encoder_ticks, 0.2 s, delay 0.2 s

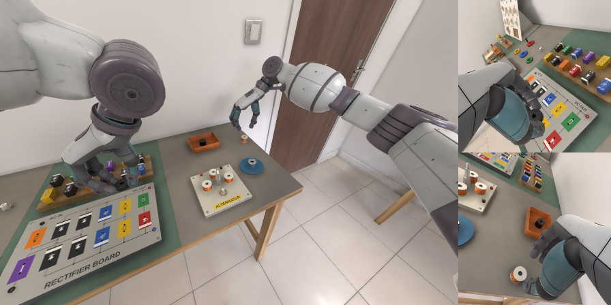R joints 115 52 -68 76 111 -81 -57, 829 -322 82, -1 -1 -100, 17 98 -1, 40, tips 21 28 153, 30 88 154, 5 88 154. L joints 165 30 -118 127 104 -102 164, 563 126 156, 1 -1 -100, -19 -98 0, 20, tips 22 -35 153, 30 -77 154, 6 -75 154. Torso joints 292. Base. Head -20 39. Camera 255 -30 432, 73 -27 -63, -35 -94 0
3351,2638,1269,2913,3311,1127,1394,40,21,28,153,30,88,154,5,88,154,3928,2388,706,3494,3237,890,3914,20,22,-35,153,30,-77,154,6,-75,154,292,0,0,2048,1817,2489

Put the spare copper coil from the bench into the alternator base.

3320,2648,1271,2937,3304,1152,1391,44,21,26,153,30,90,154,5,90,154,3927,2388,706,3493,3236,890,3913,5,23,-47,150,30,-69,152,6,-72,153,292,0,0,2048,1817,2489
